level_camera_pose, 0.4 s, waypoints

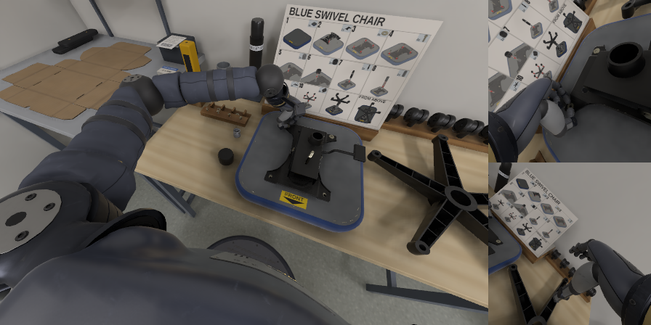R 525 194 222, 1 94 35, 2 -35 94, 94, tips 15 -8 124, 21 101 125, 4 101 125, -13 102 122, -27 99 105. L 156 419 431, -1 100 0, -84 0 -54, 3, tips 17 -33 107, 18 -59 108, 7 -43 67, -10 -41 60, -21 -40 54. Base. Head 21 57. Camera 470, 0 84 55, 100 0 0
R631549305501594535502465594094t500500500i500500500m500500500r500500500l500500500 L539605358499600500416500446003t500500500i500500500m500500500r500500500l500500500 B500500500 E500500

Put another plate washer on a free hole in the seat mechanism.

Rl500502499 L539605358499600500416500446010t500504501i499495500l501500500 E499500
